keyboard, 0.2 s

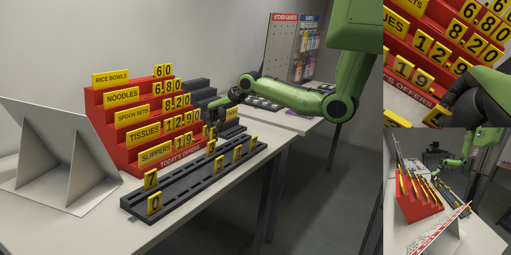R 113 421 1079, -3 100 -3, -78 -1 62, 3, tips 15 38 124, 24 56 125, 6 56 125, -10 40 62. Base. Camera 526, 2 36 93, 100 -7 0

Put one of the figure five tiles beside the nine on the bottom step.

> a27 r3 w20 i1 j1 x3 ring 0 0 -1
